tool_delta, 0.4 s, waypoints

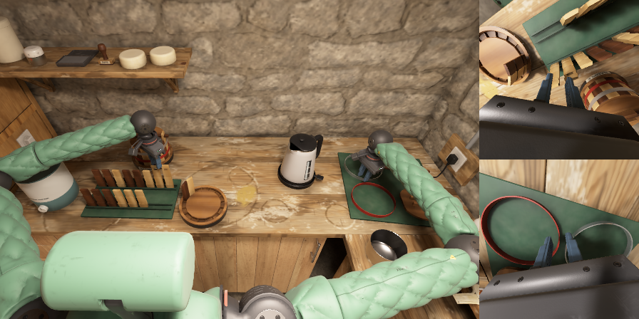R 557 891 803, 0 100 0, -36 0 93, 26. L -344 776 770, 0 100 0, -77 0 64, 25. Base. Camera 1873, 0 70 71, 100 0 0

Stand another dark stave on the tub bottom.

R500500500 L518537500500500415500 B500500500
